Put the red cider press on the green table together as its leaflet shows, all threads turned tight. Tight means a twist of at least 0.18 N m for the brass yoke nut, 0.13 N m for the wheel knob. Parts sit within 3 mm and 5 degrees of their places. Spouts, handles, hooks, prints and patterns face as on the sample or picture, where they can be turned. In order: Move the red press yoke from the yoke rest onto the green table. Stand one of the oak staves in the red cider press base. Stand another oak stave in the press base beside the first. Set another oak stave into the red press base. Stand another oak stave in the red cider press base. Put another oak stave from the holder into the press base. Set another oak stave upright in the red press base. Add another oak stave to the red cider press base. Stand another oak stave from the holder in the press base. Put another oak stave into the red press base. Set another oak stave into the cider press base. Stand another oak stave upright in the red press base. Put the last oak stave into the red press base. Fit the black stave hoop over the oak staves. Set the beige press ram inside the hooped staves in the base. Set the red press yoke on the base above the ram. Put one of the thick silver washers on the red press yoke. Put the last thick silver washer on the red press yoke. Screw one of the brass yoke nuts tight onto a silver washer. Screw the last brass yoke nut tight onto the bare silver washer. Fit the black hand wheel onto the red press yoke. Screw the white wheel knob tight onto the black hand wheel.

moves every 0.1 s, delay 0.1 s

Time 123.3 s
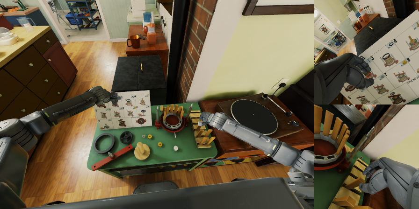C551 R571663340500600501511499599021t512522605i520556606m506556606r492533555l482533550e612592259 L433641365505600502515501401020t512477605i520445606m505444605r492467556l482467550e392579280 E494552

R500518499t500505500i500493500m500494500
Rt500505500i500493500m500494500
Rt500505500i500493500m500494500
Rt500505500i500493499m499494500
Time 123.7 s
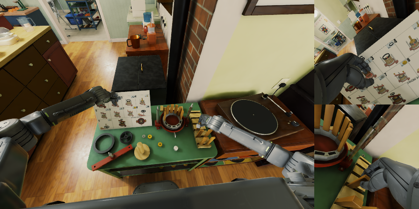C551 R571668340500600501511499599009t512527605i520549606m506549606r492533555l482533550e609596259 L433641365505600502515501401020t512477605i520445606m505444605r492467556l482467550e392579280 E494552

Rt500504499i499496499m499498499
Rt501509497i499496498m499497498r500501499l500500499
R500493499t502514495i498495497m500496497r500500497l500500498
R500479499t502514495i498494497m500495497l501500498
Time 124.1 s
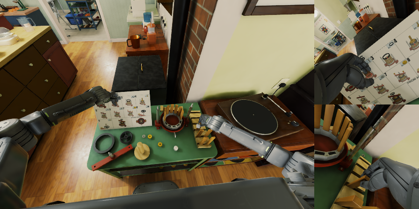C551 R571668340500600501511499599006t512528605i520546606m505547606r492534555l482533550e609596259 L433641365505600502515501401020t512477605i520445606m505444605r492467556l482467550e392579280 E494552

R499469499500496500500i498493497l501500498
R495468499499488499500m499494497r500500498l501500498
R491472499498481499500t502512496r500500498
R486478500497477499500
